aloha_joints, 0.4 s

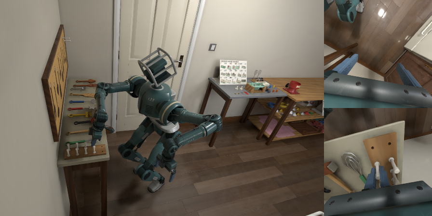R joints 100 -3 -98 64 88 -86 89, 544 51 50, 23 -10 -97, 38 93 0, 11. L joints 19 114 -27 114 109 -76 12, 317 471 58, 0 0 -100, 0 100 0, 110. Torso joints 240. Base. Camera 907 923 961, -61 -58 -54, -75 64 15
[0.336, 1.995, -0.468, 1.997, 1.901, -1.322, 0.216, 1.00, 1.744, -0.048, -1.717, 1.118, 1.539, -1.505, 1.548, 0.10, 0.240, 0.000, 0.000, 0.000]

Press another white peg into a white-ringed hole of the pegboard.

[0.336, 1.995, -0.469, 1.999, 1.900, -1.321, 0.217, 1.00, 1.827, 0.044, -1.682, 1.252, 1.531, -1.569, 1.588, 0.00, 0.240, 0.000, 0.000, 0.000]
